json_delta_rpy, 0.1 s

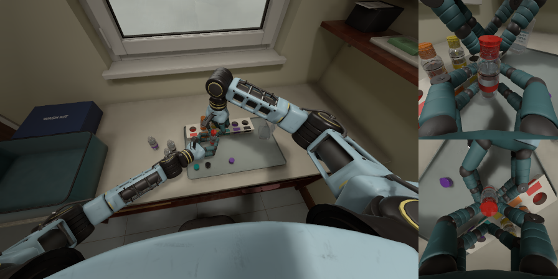R 485 -94 131, 0 0 -100, 65 76 0, 18, tips 18 -16 131, 19 19 131, -19 5 127, -19 -6 127. L 470 -77 72, 56 -80 -21, -82 -58 1, 25, tips 18 21 130, 19 -20 130, -19 -21 130, -19 22 130. Base. Head -8 56. Camera 124 -10 603, 55 -8 -83, -14 -99 0

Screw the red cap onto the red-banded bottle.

{"right": {"position": {"x": -3.8, "y": -1.9, "z": 0.1}, "rotation": {"roll": -0.1, "pitch": -0.1, "yaw": -12.5}, "grip": 0.03}, "left": {"grip": 0.09}}
